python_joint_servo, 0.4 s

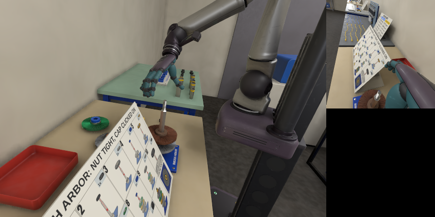R joints -64 11 -45 117 59 64 -79, 311 267 272, -37 11 -92, 27 96 1, 96, tips 15 -32 111, 21 125 111, 4 125 112, -12 125 110, -30 121 89. Torso joints 654. Base. Camera 61 796 478, 40 -82 -41, -87 -48 11
arm.servo_j([-1.119, 0.187, -0.789, 2.042, 1.025, 1.115, -1.379])
arm.gripper.move(0.096)
arm.move_thumb(0.015, -0.032, 0.111)
arm.move_index(0.021, 0.125, 0.111)
arm.move_middle(0.004, 0.125, 0.112)
arm.move_ring(-0.012, 0.125, 0.110)
arm.move_little(-0.030, 0.121, 0.089)
torso.move(0.654)
base.move(0.000, 0.000, 0.000)

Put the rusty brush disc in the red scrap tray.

arm.servo_j([-1.050, 0.393, -0.751, 2.122, 1.254, 1.093, -1.665])
arm.move_thumb(0.015, -0.027, 0.113)
arm.move_index(0.021, 0.122, 0.113)
arm.move_middle(0.004, 0.124, 0.113)
arm.move_little(-0.030, 0.121, 0.088)
